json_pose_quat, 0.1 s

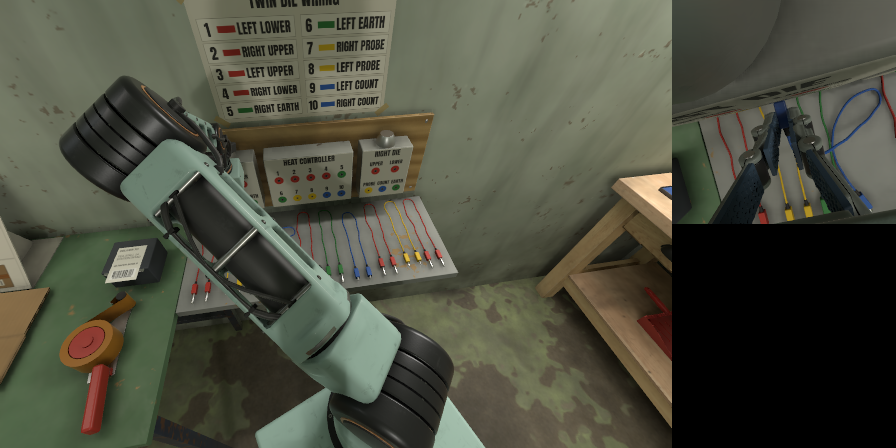R 672 37 140, 28 -8 -96, -35 -94 -2, 12. Camera -12 96 748, 58 -34 -74, -50 -87 0
{"arm": {"position": [0.672, 0.037, 0.140], "rotation": [0.015, 0.973, -0.180, 0.146], "gripper": 0.012}}

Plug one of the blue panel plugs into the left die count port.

{"arm": {"position": [0.670, 0.036, 0.139], "rotation": [0.016, 0.973, -0.180, 0.146], "gripper": 0.000}}
